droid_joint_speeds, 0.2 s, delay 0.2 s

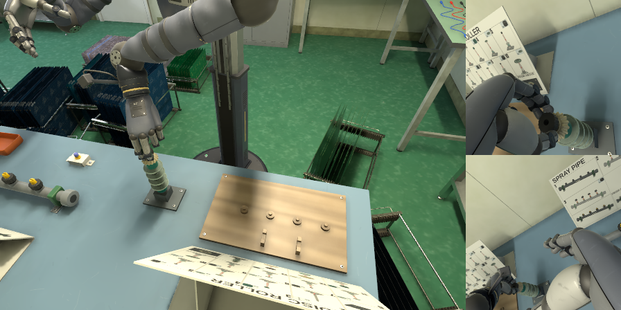R joints 46 42 -22 122 -109 78 -85, 510 -100 436, -1 90 -44, 93 -15 -33, 96, tips 15 -12 123, 21 106 124, 4 106 125, -13 107 122, -28 104 102. L joints 97 29 -117 104 59 -86 127, 551 169 196, 0 0 -100, -70 -71 0, 22, tips 15 -27 124, 24 -63 126, 7 -64 125, -10 -40 60, -21 -39 54. Torso joints 851. Base. Camera 840 617 676, -57 -38 -73, -51 86 -4

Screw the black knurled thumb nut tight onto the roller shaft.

[-0.04, 0.01, 0.01, 0.00, 0.00, -0.03, -0.02, 0.00, 0.000, 0.000, 0.000, 0.000, 0.000, 0.000, 0.000, 0.000, 0.000, 0.000, 0.000, 0.000, 0.000, 0.000, 0.000, 0.19, 0.52, -0.30, 0.09, -0.19, 1.57, -1.78, 0.93, 0.000, 0.000, 0.000, 0.000, 0.000, 0.000, 0.000, 0.000, 0.000, 0.001, -0.004, -0.007, -0.002, -0.005, -0.005, 0.010, 0.000, 0.000, 0.00]
